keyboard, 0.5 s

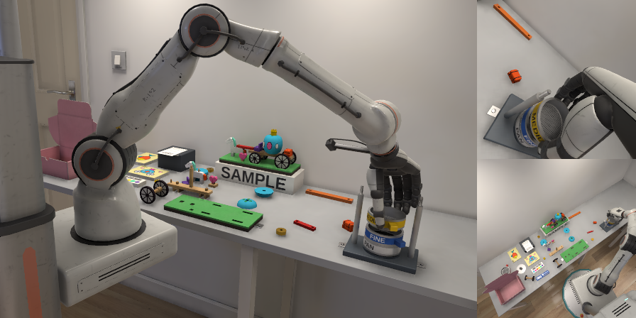R 403 411 955, 15 98 -10, 56 0 83, 86, tips 21 13 177, 30 120 178, 6 119 178, -17 113 173, -39 116 155. Base. Camera 532, 1 28 96, 100 -5 0

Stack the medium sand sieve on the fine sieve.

> d2 f11 x15
